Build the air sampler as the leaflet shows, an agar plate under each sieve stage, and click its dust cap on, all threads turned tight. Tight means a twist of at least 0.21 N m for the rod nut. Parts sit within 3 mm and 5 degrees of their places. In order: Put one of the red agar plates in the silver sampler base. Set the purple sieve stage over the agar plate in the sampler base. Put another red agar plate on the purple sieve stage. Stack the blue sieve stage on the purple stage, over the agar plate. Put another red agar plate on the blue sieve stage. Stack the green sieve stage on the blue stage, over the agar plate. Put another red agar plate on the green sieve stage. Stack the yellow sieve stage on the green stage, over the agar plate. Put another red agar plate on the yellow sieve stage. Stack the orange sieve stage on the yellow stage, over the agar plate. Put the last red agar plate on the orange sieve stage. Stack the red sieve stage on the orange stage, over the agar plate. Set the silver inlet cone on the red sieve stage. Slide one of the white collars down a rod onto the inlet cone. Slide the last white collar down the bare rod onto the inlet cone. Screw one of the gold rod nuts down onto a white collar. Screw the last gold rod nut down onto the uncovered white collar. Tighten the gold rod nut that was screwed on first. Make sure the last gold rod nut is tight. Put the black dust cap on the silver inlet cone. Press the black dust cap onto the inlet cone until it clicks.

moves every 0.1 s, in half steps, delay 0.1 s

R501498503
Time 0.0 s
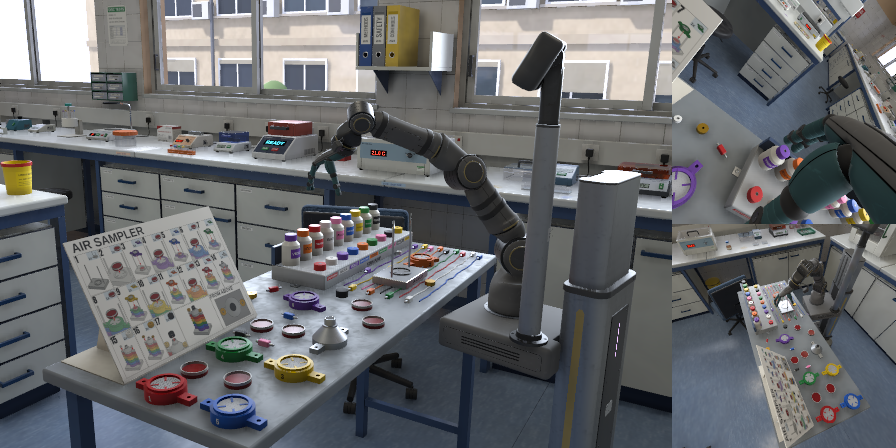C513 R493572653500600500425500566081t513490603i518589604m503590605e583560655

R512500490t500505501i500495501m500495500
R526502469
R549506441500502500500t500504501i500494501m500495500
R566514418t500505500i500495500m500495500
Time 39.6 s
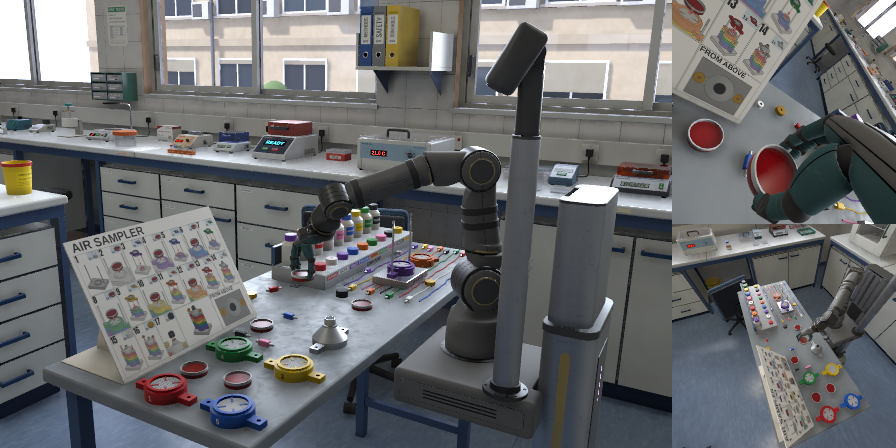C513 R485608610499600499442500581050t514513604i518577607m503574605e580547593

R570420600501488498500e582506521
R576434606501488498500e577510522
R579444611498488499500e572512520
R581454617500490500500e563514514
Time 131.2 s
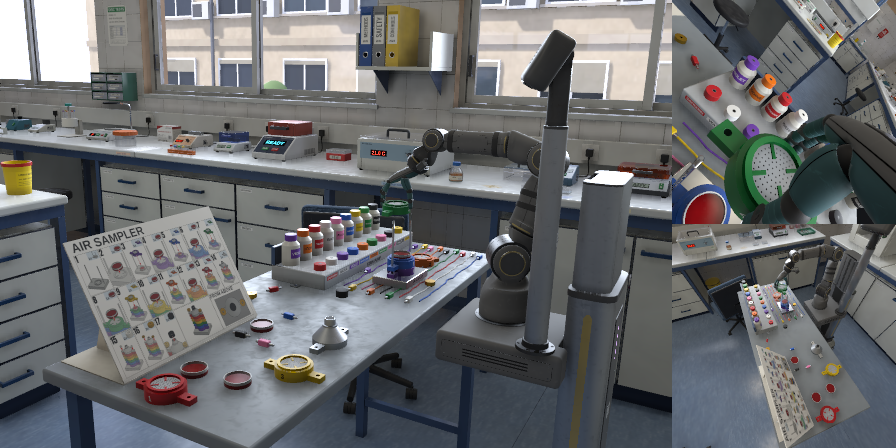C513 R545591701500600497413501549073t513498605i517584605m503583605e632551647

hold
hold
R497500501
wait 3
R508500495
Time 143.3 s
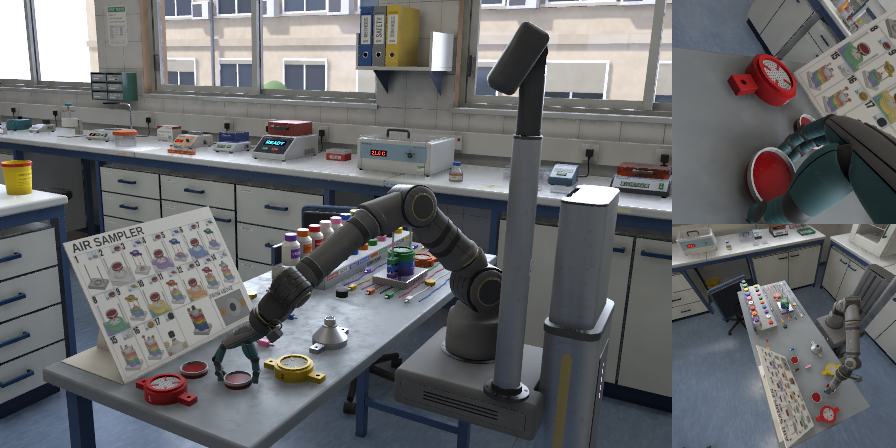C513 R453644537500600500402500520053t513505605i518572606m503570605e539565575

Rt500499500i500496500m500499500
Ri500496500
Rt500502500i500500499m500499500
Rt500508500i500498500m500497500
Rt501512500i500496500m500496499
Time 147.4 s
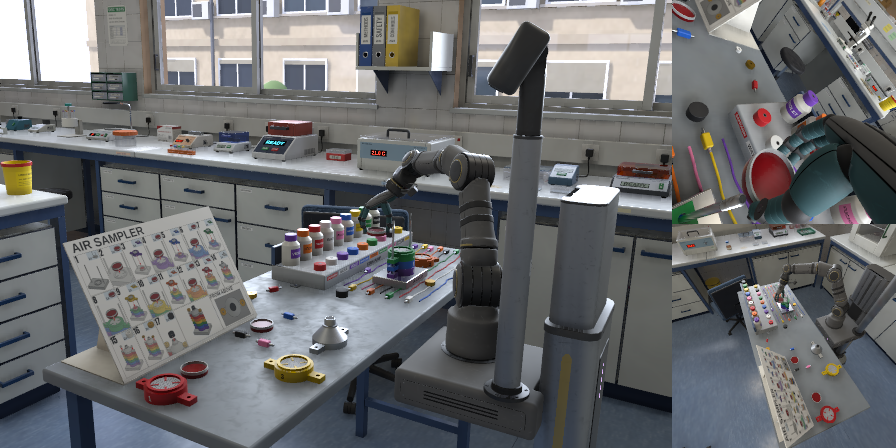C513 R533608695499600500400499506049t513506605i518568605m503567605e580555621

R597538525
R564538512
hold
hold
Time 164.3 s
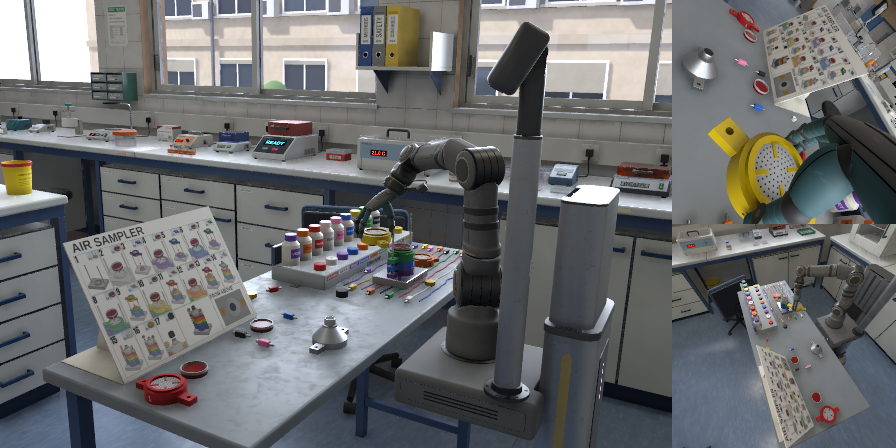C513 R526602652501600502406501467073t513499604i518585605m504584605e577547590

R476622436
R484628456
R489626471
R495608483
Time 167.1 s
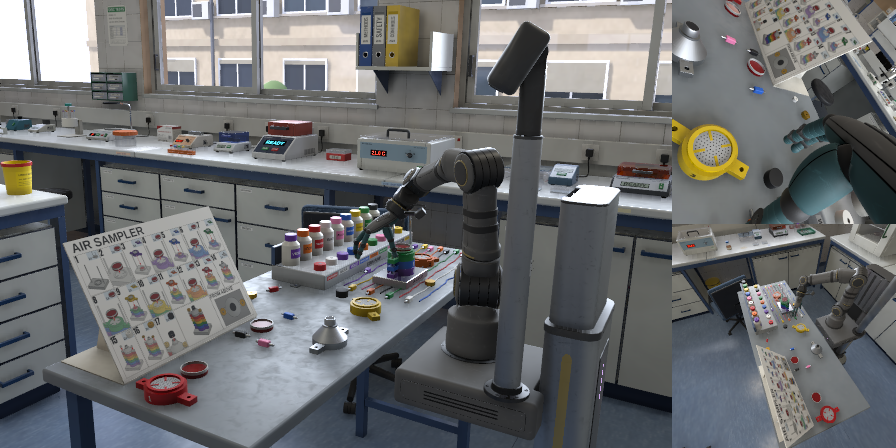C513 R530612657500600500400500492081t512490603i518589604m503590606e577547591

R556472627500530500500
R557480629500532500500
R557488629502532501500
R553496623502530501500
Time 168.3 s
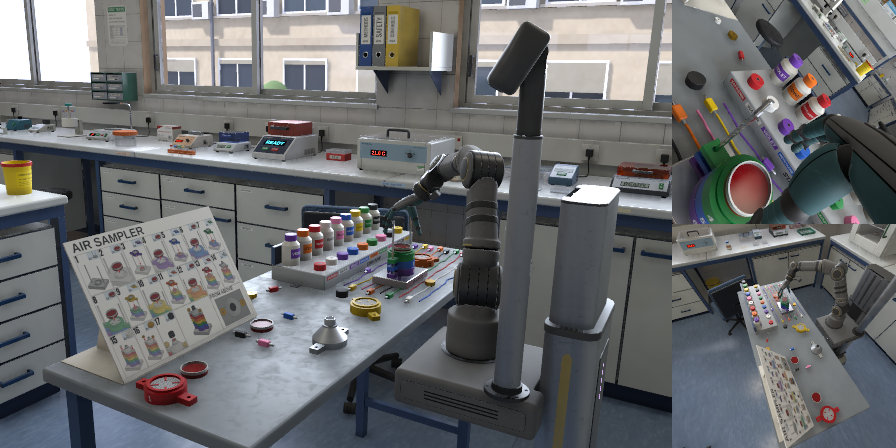C513 R549610698499600500404499527081t512490603i518589604m503590606e585553617

hold
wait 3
R492486482500494500500
R481474459500488500500
R465476421500480500500
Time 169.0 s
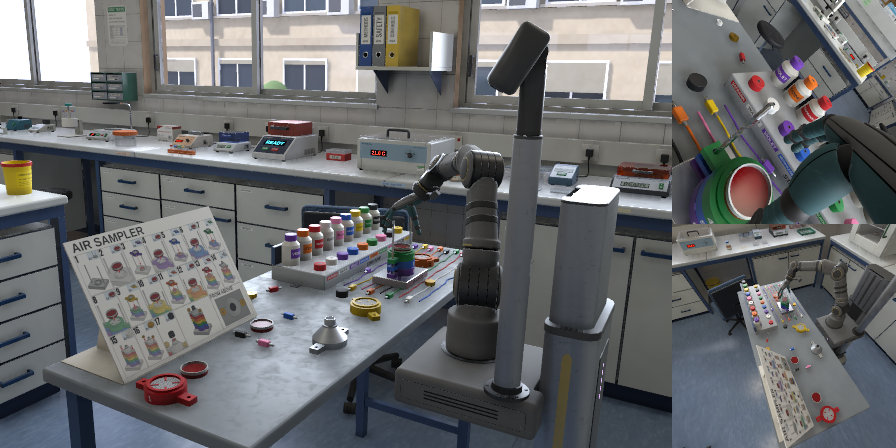C513 R548608696499600500403499524081t512490603i518589604m503590606e584552615

R452488393500474500500
R443500375500468500500
R439508369498468499500
R440516367498468499500
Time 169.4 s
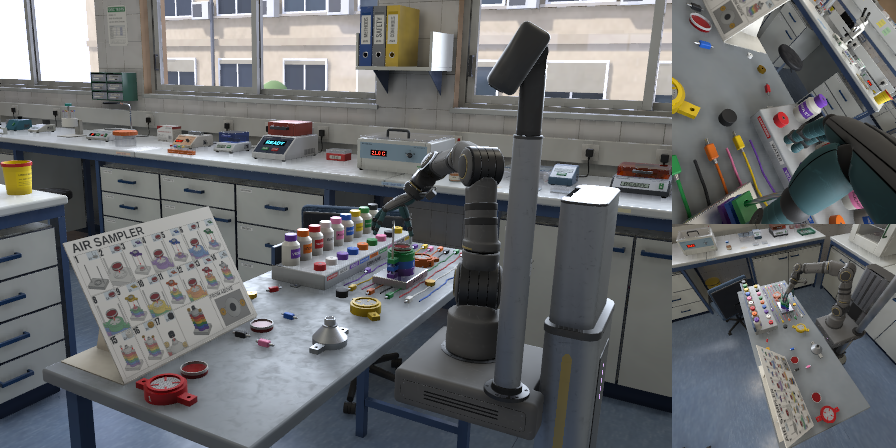C513 R539607678499600501400499509081t512490603i518589604m503590606e581549604

R440524367498468499500
R443536371498466499500e476502419
R444548378498466499500
R450570391498468499500
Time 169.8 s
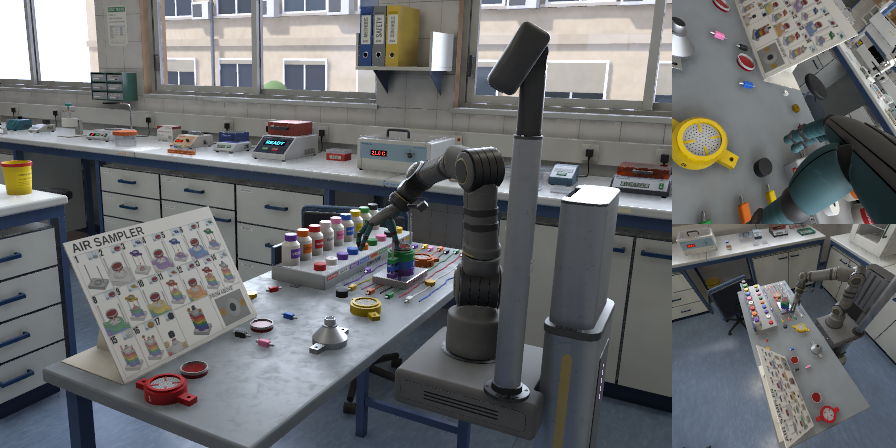C513 R529612654500600501401500489081t512490603i518589604m503590606e577548588

R458586406500468500500
R471592434500472500500
R482584462500478500500
R493556485498488499500
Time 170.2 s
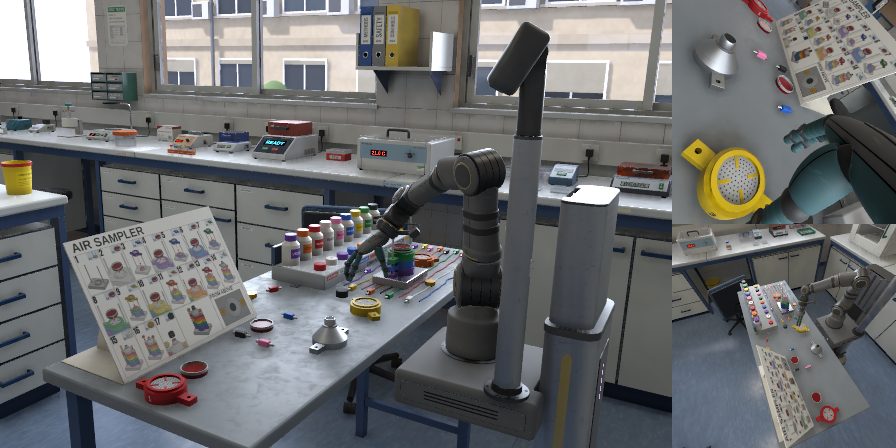C513 R521629638500600501405500469081t512490603i518589604m503590606e576548585

R498526495498494499500
hold
hold
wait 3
R501500504
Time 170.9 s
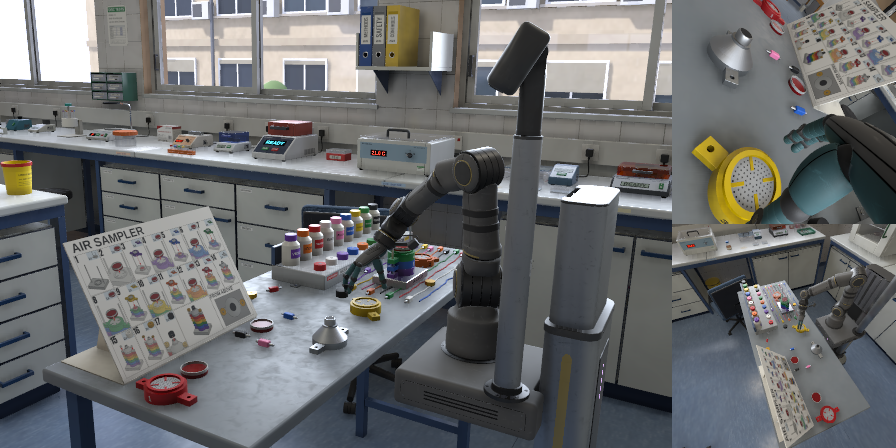C513 R521632637500600500406500467081t512490603i518589604m503590606e576548588

hold
hold
hold
hold
R498514499500498500500
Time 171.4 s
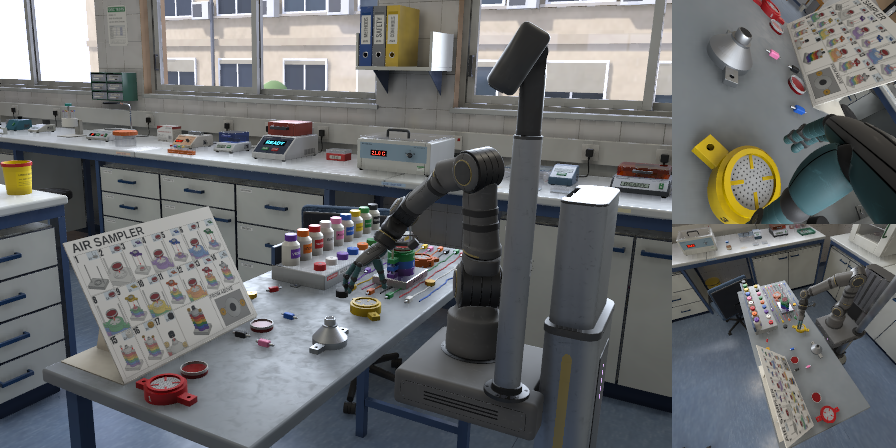C513 R521632637500600500406500467081t512490603i518589604m503590606e576548588

R499530497
R501544498500498500500
R500548500
R499540502
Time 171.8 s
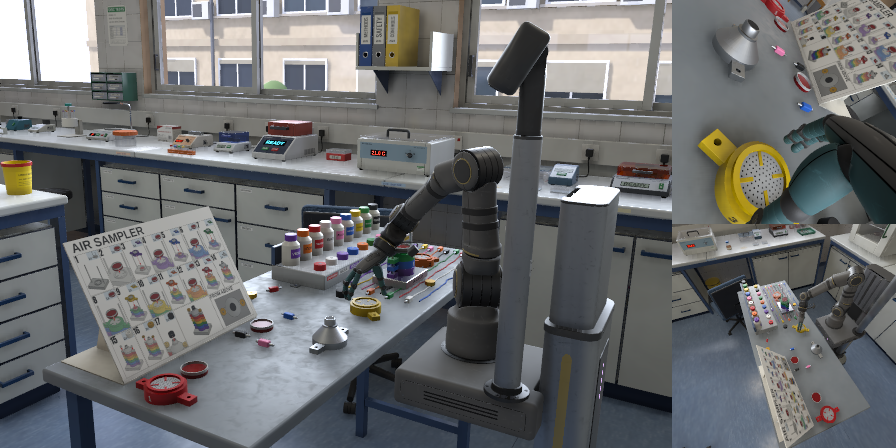C513 R521638637500600500406500466081t512490603i518589604m503590606e576548591

R499528502
R500514500
hold
hold
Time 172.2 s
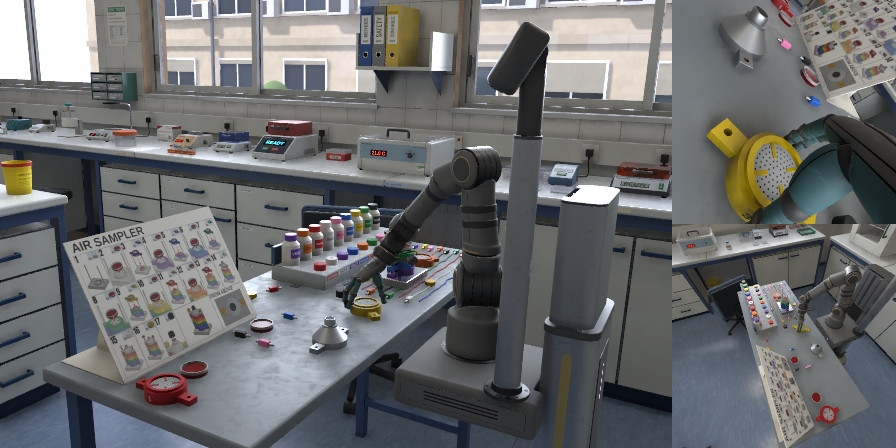C513 R521642637500600500406500466081t512490603i518589604m503590606e577548596

hold
Rt500504501i500496501m500499500
Rt500509501i500492501m500495500
Ri500493501
Rt500504500i499500500
Rt500500501m500496500
Ri500500501m500496500
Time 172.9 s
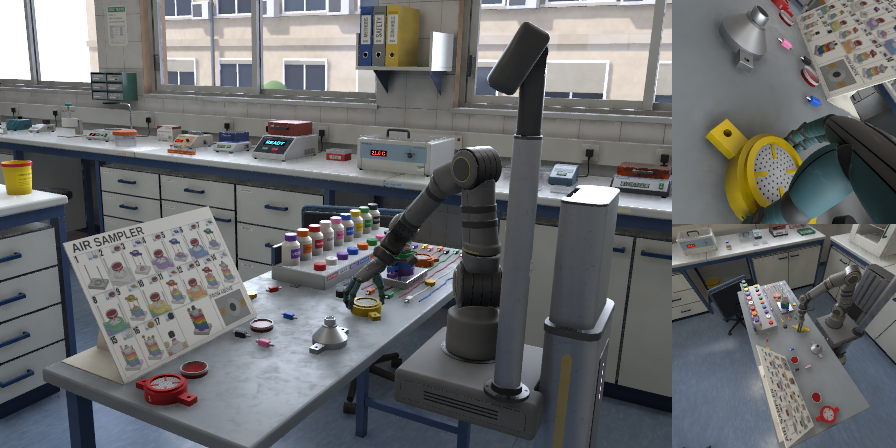C513 R521642637500600500406500466077t512496604i518585605m503585606e577548596

Rt500502501i500498501m500501500
Rt500508501i500495501m500501500
Rt501512501i500492501m500499500
Rt501512501i500492501m500497500
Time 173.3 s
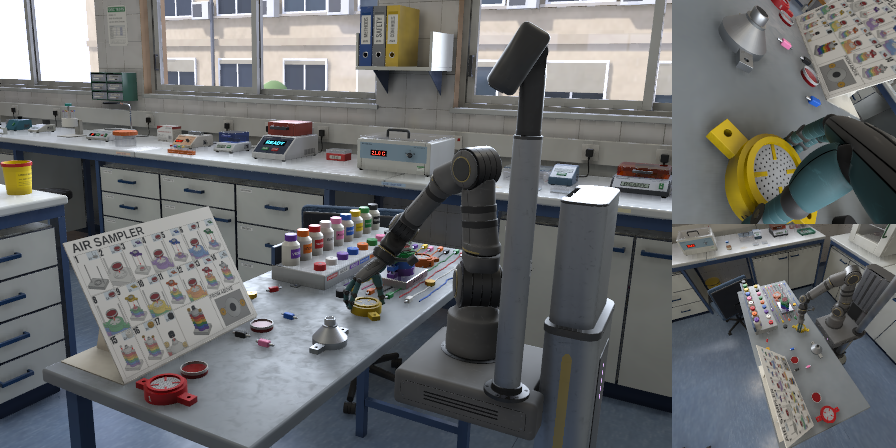C513 R521642637500600500406500466076t512496605i518585605m503585606e577548596

hold
Rt500510501
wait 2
R499496502t500512501i499491502m500497500
R499492502t501518501i499487502m500494500
R499488502i499486502
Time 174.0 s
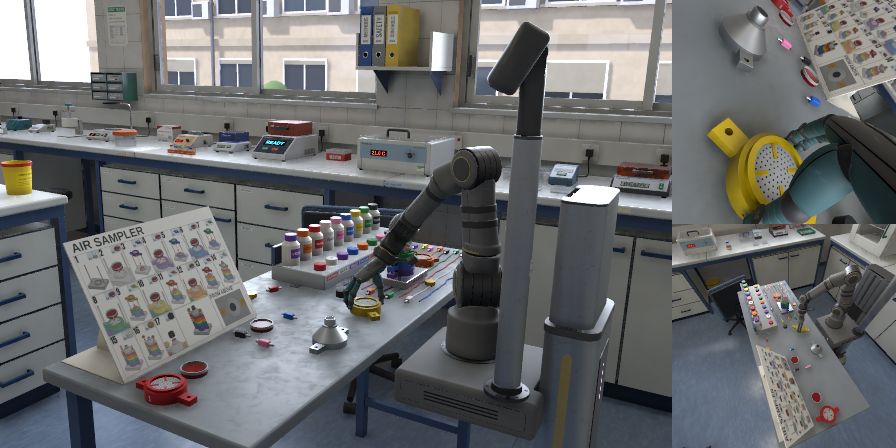C513 R521642637500600500406500466074t512498605i518585605m503584605e577548596

R500486500t501519501
R500486500
R500488500
R499492502
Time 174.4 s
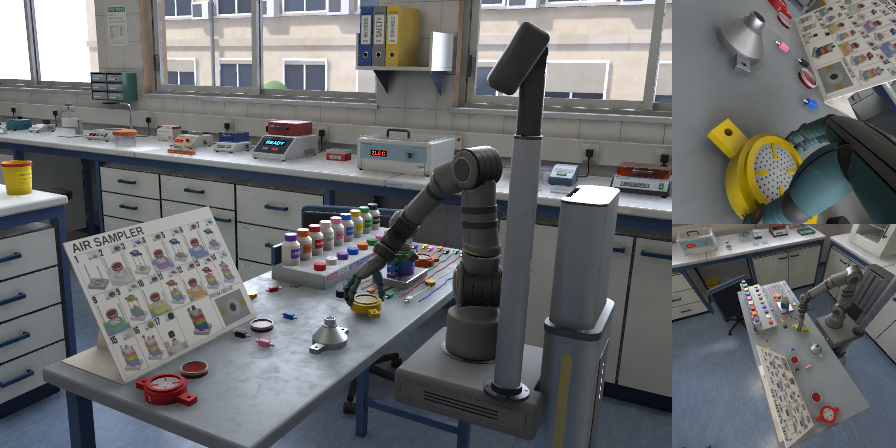C513 R521640637500600500406500465073t513498605i518584605m503583605e576548594

hold
hold
hold
R499478502500502500500
R501450503500506500500
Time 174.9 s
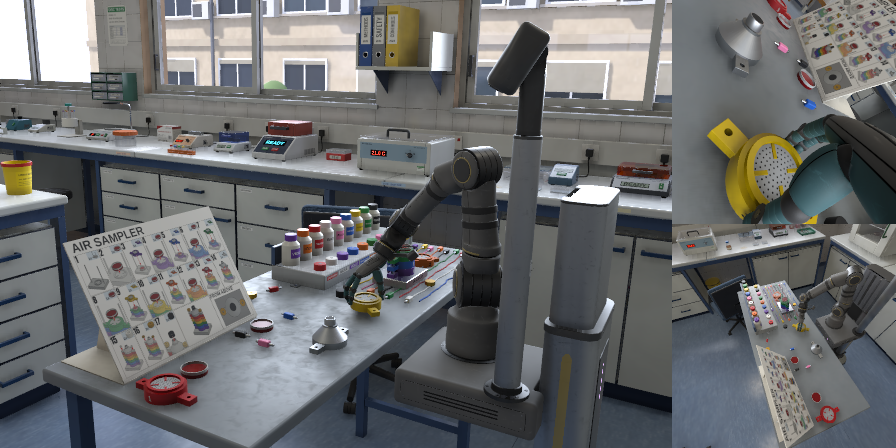C513 R521639637500600500406500466073t513498605i518584605m503583605e576548593

R503414510500516500500
R505388517500526500500e489508417
R509374529500534500500e487510425
R515372542500536500500e487510448
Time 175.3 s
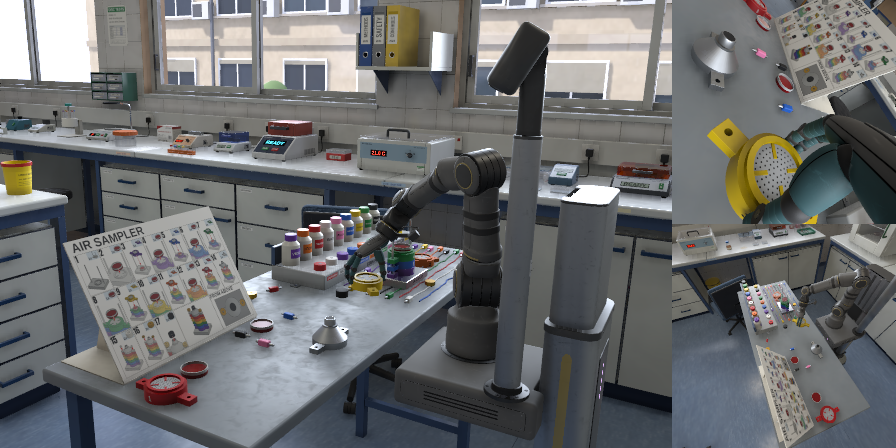C513 R522623639500600500403500476073t513498605i518584605m503583605e576548583

R522380561500536500500e491504484
R528390580500536500500e495498515
R533404597498536499500
R537420609500536500500
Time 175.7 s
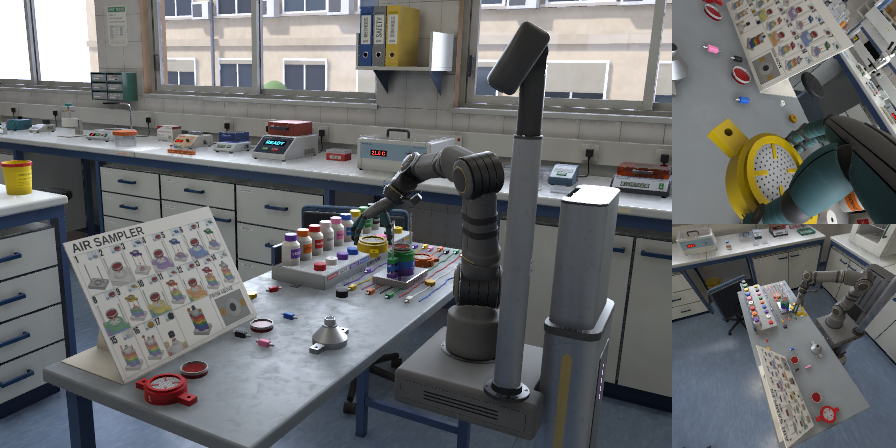C513 R527600652500600500400500502073t513498605i518584605m503583605e574549580

R543436618500536500500
R544450625500536500500t500519501m501494501
R545462629500536500500
R546474632502538501500
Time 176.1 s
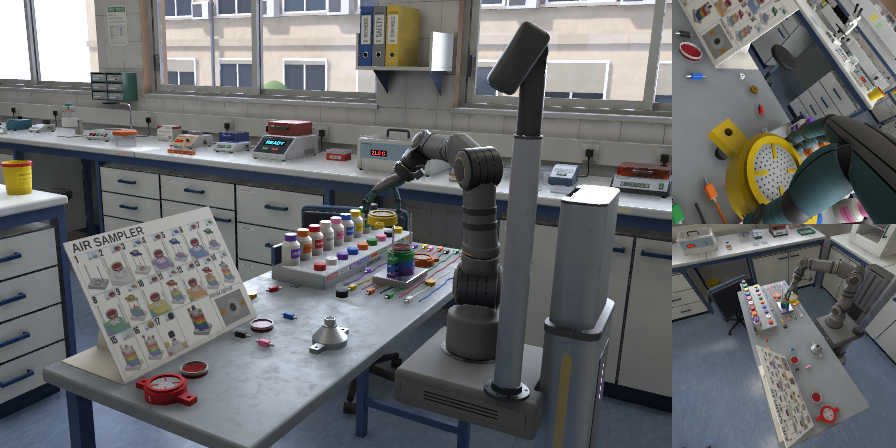C513 R535590674501600499403501524073t512498605i518584605m503583606e578547595

R548482632502538501500
R545492627502536501500
R536510607502530501500
R525526577502524501500
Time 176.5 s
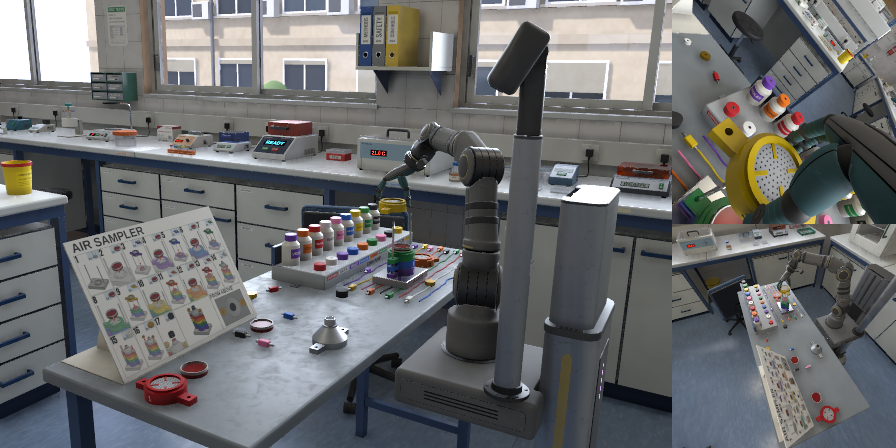C513 R542587694500600499410500543073t512498605i518584605m504583606e582549608

R512524543502514501500
hold
hold
hold
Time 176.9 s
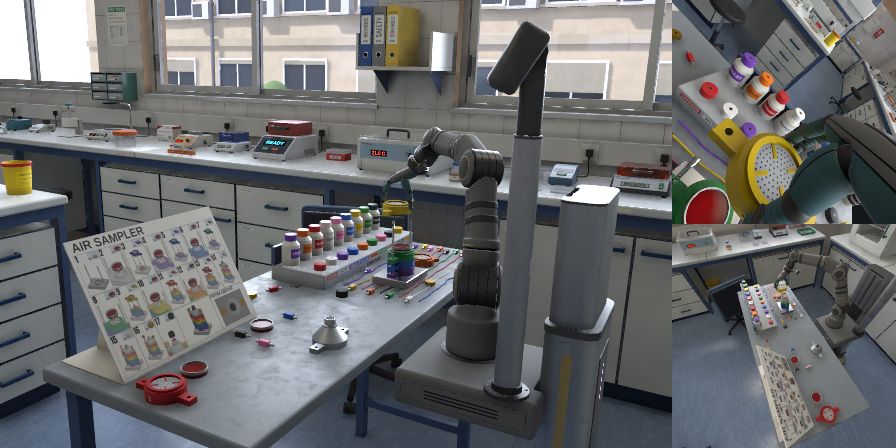C513 R545591702500600500414500551073t512498605i518584605m504583606e584552615

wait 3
R498498499
R499498497
hold
hold
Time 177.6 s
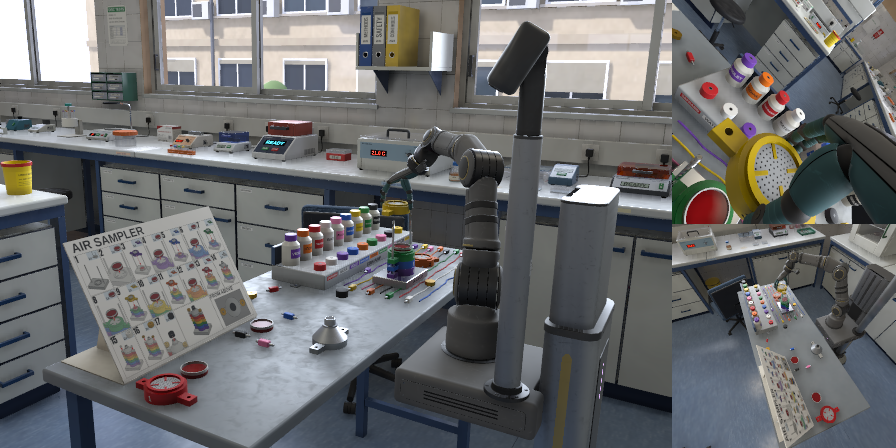C513 R545591702500600500414500551073t512498605i518584605m504583606e584551614

hold
R508500495
R517502489501498498500
R522504487
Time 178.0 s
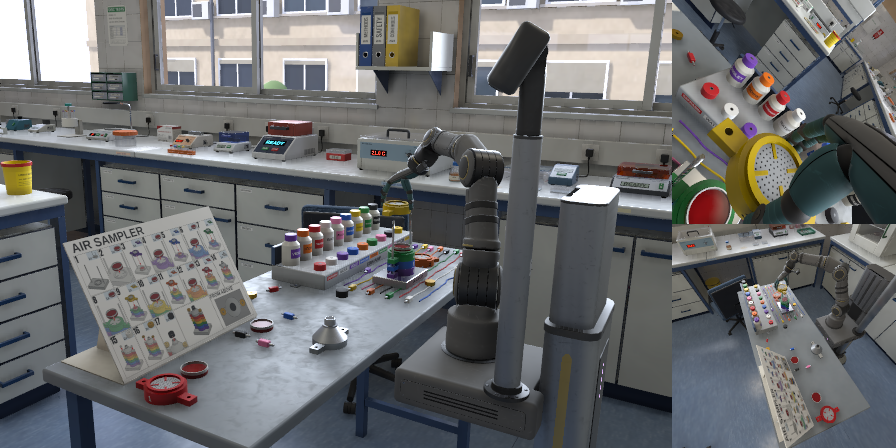C513 R546591701500600500414500551073t512498605i518584605m504583606e584551613

R519506488
R513508492
R508508496
R503508499
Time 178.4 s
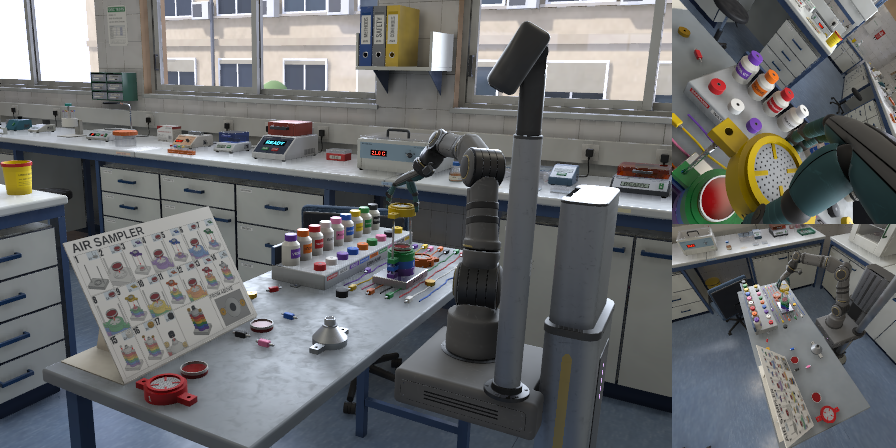C513 R549593699500600501413500550073t512498605i518584605m504583606e584550611

R500510500
R500512500
R500514500
R500510500
